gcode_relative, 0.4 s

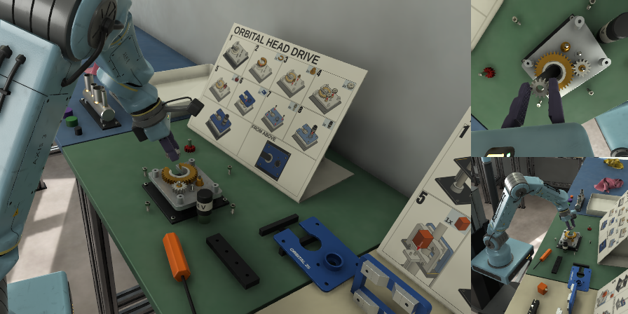R 424 272 87, 41 -12 -91, -30 -96 -1, 30. Base. Camera 221 -458 542, 36 77 -52, 92 -40 5

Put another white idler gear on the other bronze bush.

G91 G1 X29.6 Y-54.8 Z-5.9 A0.2 B0.0 C-11.8 S0.0
